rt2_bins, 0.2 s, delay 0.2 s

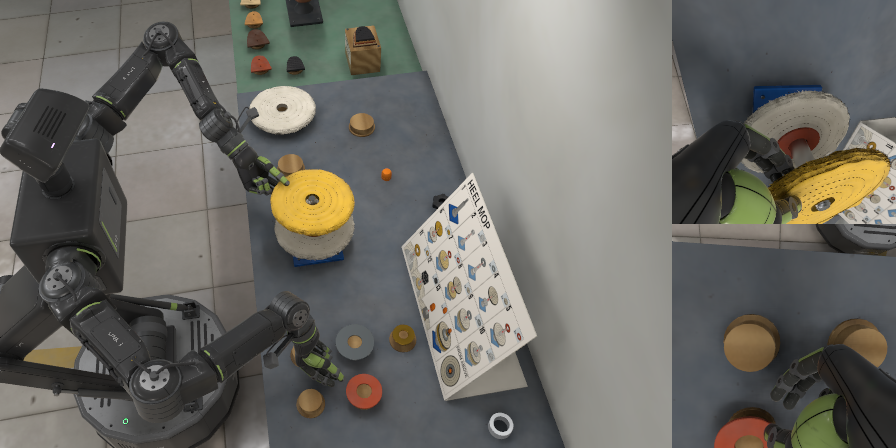R 556 -405 845, 68 -49 -54, -44 32 -84, 21, tips 15 29 124, 24 65 125, 6 65 125, -10 40 66, -21 39 60. L 506 49 980, 70 -71 2, 1 4 100, 11, tips 14 -33 124, 23 -59 124, 6 -59 125, -10 -43 56, -22 -41 51. Base. Camera 498 -975 2182, 7 59 -80, 99 -15 -2

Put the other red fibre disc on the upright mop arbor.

0 128 128 128 128 128 128 198 128 128 128 128 128 128 128 128 128 128 128 128 128 128 128 128 128 128 128 128 128 255 128 128 128 128 128 128 128 128 128 128 128 128 128 128 128 128 128 128
